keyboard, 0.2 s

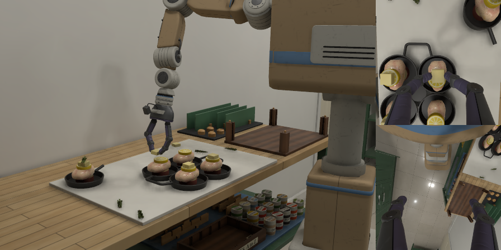R 565 8 1549, 0 100 0, -90 0 43, 126, tips 0 -74 146, 0 74 147. L -103 436 1435, -16 97 -19, -79 0 61, 24, tips 0 20 146, 0 -21 147. Base. Camera 544, 0 24 97, 100 0 0

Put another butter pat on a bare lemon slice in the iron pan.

L> d9 f9 w7 e3 x15
